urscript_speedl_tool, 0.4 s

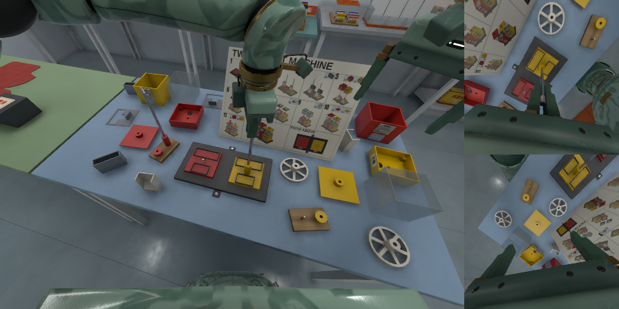R 290 192 243, 0 100 -1, -67 0 75, 110. L 45 283 276, -1 100 0, 7 0 -100, 7. Base. Head 0 54. Camera 496, 0 81 59, 100 0 0

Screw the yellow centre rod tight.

speedl(in_tool([0.000, 0.000, 0.000, 0.00, 0.00, 0.00]), a=5) # right
rq_move(0) # right
speedl(in_tool([0.002, -0.001, 0.000, 0.00, -0.01, 2.17]), a=5) # left
rq_move(254) # left
set_base([0.001, 0.000, 0.000])
set_head([0.00, 0.00])
